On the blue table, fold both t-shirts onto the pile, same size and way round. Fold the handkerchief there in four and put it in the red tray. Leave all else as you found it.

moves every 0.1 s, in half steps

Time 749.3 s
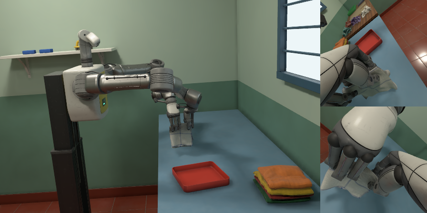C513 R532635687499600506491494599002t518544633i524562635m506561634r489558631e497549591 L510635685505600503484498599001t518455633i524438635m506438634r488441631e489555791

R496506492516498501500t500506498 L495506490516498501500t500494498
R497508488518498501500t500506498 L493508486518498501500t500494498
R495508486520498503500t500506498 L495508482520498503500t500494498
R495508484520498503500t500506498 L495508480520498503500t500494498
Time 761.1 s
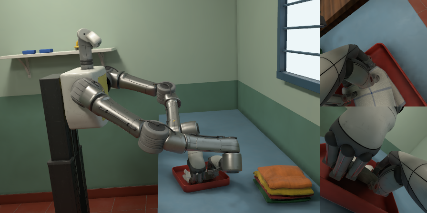C513 R549666589490590543482456588002t518544633i524562635m506562634r489558631e486594533 L527665584496591541475460588001t518455633i524438635m506438634r488441631e502577666

Rt500506498 Lt500494498
R496496502t500506498 Lt500494498
Rt500506498 Lt500494498
Rt500506498 Lt500494498
Rt500506498 Lt500494498
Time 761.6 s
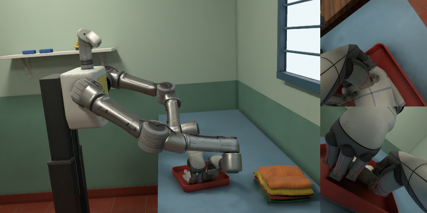C513 R549665589490590543483456588002t518544633i524562635m506562634r489558631e486594533 L527665584496591541475460588001t518455633i524438635m506438634r488441631e502577666

R498496500498500500500t500503499i500496499m500498500r500501500 L498498500498500500500t500496499i500504499m500501500r501500500
R498494496494502498500t499498500i500499499m501500500r500504500 L500498496496500500500t499502500i500501499m500500501r500498500
R498494496490502497500t499492501i500503500m501504500r500508500 L500496496490500497500t498508501i500497500m500497500r500493500
R498496500484500497500t499494502i500502501m500502501r500506500 L498496498484500495500t499507501i500498500m500499500r500496500
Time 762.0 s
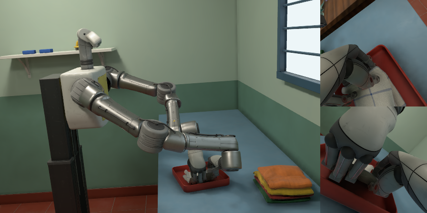C513 R549665588491592539483460590007t517540633i525563635m507563635r489563631e485592531 L528665582497593536475464590006t517459633i524437634m506436635r488437631e502577667

R498494502482500497500t499492502i500505501m500505501r500506500e508476494 L498496502480500495500t498509501i500495501m500496500r500494500
R498494504480500495500t499496501i500502501m500502501r500503500 L498496504480500497500t499504501i500498501m500499501r500498500
R498494502478500495500t499496500i500503500m500504500r500504500 L498496504480500497500t499505500i500496500m500496500r500496500
R496494502478500495500t500501500i500499500m500499500r500500501 L496496502478500495500t500501500i500499500m500499500r500499500
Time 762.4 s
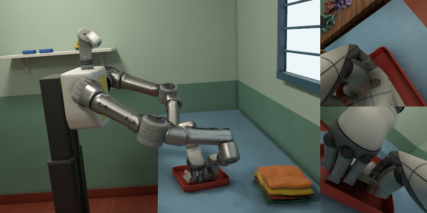C513 R550665587494597524482475595017t516534635i525567636m507567636r488568631e485587528 L528665582501597522474479594016t516466634i525434635m506433635r489433631e504580675

R498494502478500495500t500498500i500502500m500503500r500502500 L498496502478500495500t499503500i500496500m500496500r500496500
R498494502478500495500t500500499i500500499m500500499r500499500 L498496504478500497500t500501500i500499500m500499500r500499500
R498494502478500495500t499496500i500504500m500504500r500504500 L498496504478500497500t499504500i500496500m500496500r500496500
R498494502478500495500t500499500i500501500m500499500r500501500 L498496504478500495500t500501500i500499500m500499500r500499500
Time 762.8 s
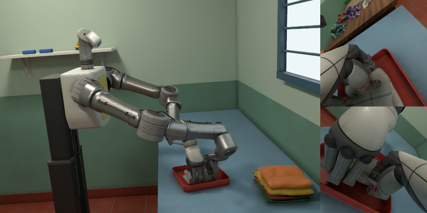C513 R550665586499600509481491598020t516532634i525568635m507569635r488569631e486581526 L528664581504600507474495596022t515469634i525431635m506430635r489430631e505585685

R498494502478500495500t499497500i500504500m500503500r500504500 L496496502478500495500t499504500i500496500m500496500r500496500
R498492504478500497500t500499500i500501500m500501500r500501500e514470507 L498496502478500497500t500501500i500499500m500499500r500499500
R496492504478500497500t499496500i500504500m500505500r500504500 L498496504476500497500t499504500i500496500m500496500r500496500
R498492502478500495500t500499500i500501500m500501500r500501500 L498496504476500495500t500501500i500499500m500499500r500499500
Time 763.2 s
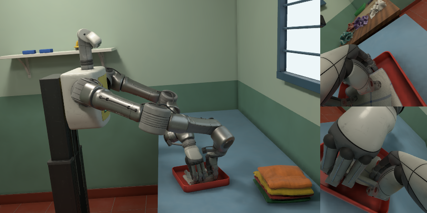C513 R550664586502600493481507598026t515530634i525571635m507572635r488572631e488575527 L528664581508599490474511596028t515471634i525427635m506427635r488427632e503594693

R498494502478500495500t499496500i500504500m500504500r500504500 L498496504478500495500t499504500i500496500m500496500r500496500
R498492504478500495500t500499500i500501500m500501500r501500500 L498494504478500495500t500501500i500499500m500499500r500499500
R496492504478500495500t499496500i500504500m500504500r500503500 L496494504478500495500t499504500i500496500m500496500r500496500
R498492504480500495500t500499500i500501500m500501500r500501500 L496496504478500495500t500501500i500499500m500499500r500499500
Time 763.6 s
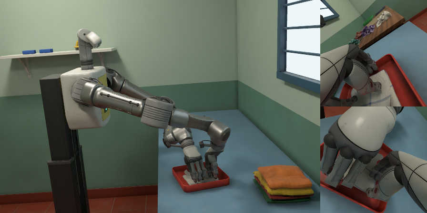C513 R550663586505597477482524595031t515527634i525574635m507574635r489575631e490570528 L528662580512596475474527593034t514474634i525424635m506424635r488424632e499604701

R498494504480500497500t499496500i500504500m500504500r500504500 L498494502478500497500t499504500i500496500m500496500r500496500
R498494504480500497500t500499500i500501500m500501500r500501500 L498494502480500497500t500501500i500499500m500499500r500499500
R498494504482500497500t499496500i500503500m500504500r500504500 L498496502482500497500t499504500i500496500m500496500r500496500
R498494504484500495500t499496500i500504500m500504500r500504500 L498496502482500495500
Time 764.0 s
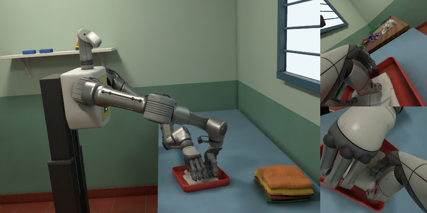C513 R550661585508593464483536591037t514524634i525577635m507578635r489578631e493567531 L528662580514592462475540588040t514477634i525421635m506421635r488420632e493613705

R498494504484500495500r500504500e513488517 L496496504484500495500
R496494504486500497500 L496496504486500497500
L498498504
hold
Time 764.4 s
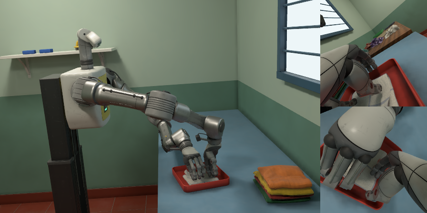C513 R550661586509590458483543588043t514521634i525580635m507580635r489581631e495565533 L528661580516588455476547585043t514479634i525420635m506419635r488419632e488619707

hold
R498498502 L498498502
R498498504498500500500
R498498504
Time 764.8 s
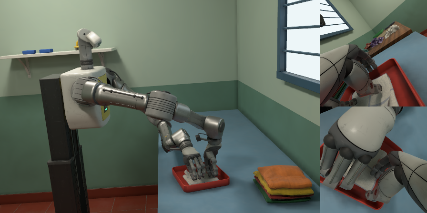C513 R550661586509590457483544588043t514521634i525580635m507580635r489581631e495565533 L528661580516588455476547585043t514479634i525420635m506419635r488419632e488619707

R498500502498498500500 L498500502498500500500
R498502500498498500500
R498502502496498498500 L498502500496500498500
R498502502 L498502500
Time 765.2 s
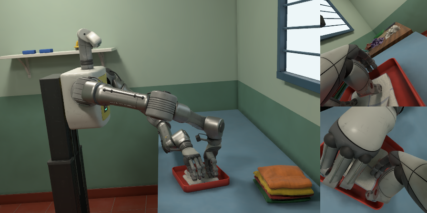C513 R550662585511589456483546587043t514521634i525580635m507580635r489581631e495565534 L528662580516587454476549584043t514479634i525420635m506419635r488419632e487620707

R498502502496500500500 L498502502496500500500
R498500502496500500500 L498500500
R498500502 L498500500498500500500
hold
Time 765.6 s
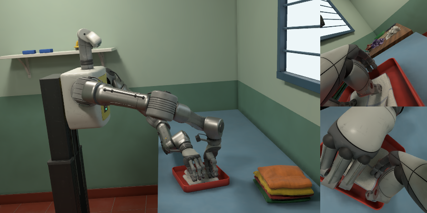C513 R550662585511588454483547586043t514521634i525580635m507580635r489581631e495565534 L528662580516586452477550583043t514479634i525420635m506419635r488419632e486621706

hold
L498498502
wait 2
L498500502
hold
L498502502
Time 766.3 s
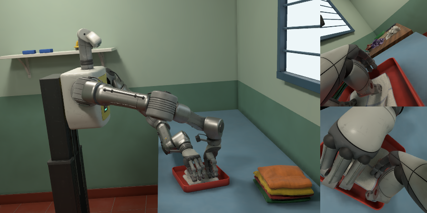C513 R550662585511588454483547586043t514521634i525580635m507580635r489581631e495565534 L528663579516586452477550583043t514479634i525420635m506419635r488419632e485622706

R498498500 L500502500
R498498498
R500498498 L500500498
R500498498 L498500496
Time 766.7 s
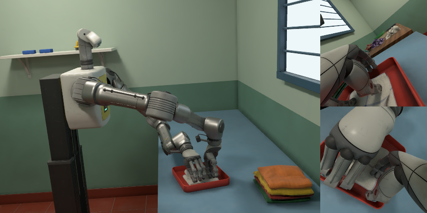C513 R550662585511588454483547586043t514521634i525580635m507580635r489581631e495565534 L529663579516586452477550583043t514479634i525420635m506419635r488419632e485622706

R498498498 L498498496
R498498496 L498498496t500501500
R498498496 L500498494
L500498494
